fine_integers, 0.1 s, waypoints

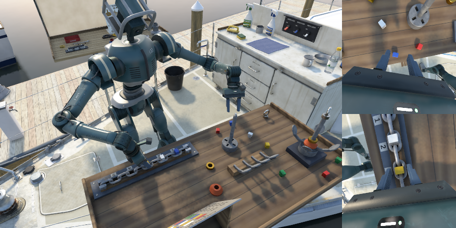R 479 -285 57, 10 39 -92, 97 -24 0, 42. L 566 265 119, 33 -25 -91, -61 -79 0, 46. Base. Camera 1070 -621 913, -58 50 -64, 67 74 -3
47919,-28503,5704,-22473,-17554,-4761,4182,56559,26511,11933,27911,-9453,5977,4582,0,0,0

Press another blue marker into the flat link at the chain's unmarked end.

47882,-27797,6704,-22507,-17547,-4680,4582,56604,26532,11885,27851,-9642,5896,4582,2,-34,2
